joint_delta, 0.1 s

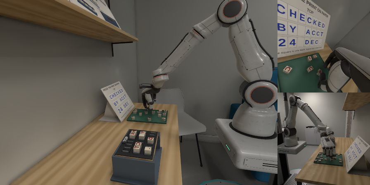R joints 14 15 122 -77 33 94, 588 -218 35, 4 -4 -100, 54 -84 6, 9, tips 24 45 155, 25 89 157, 9 62 105, -14 57 93, -30 55 85. Torso joints 440. Base. Camera 418 679 379, 24 -94 -24, -97 -24 -3

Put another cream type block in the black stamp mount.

R495516496481502528499t500500500i500500500m500500500r500500499l500500500 B500500500
